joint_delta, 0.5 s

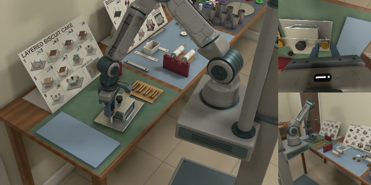R joints 8 45 46 116 -49 42 -116, 460 214 890, 0 0 -100, -10 99 0, 37. Torso joints 555. Base. Camera -145 1244 1982, 32 -70 -64, -91 -42 1

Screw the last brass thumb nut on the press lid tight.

R498499497500502498508473 B500500500
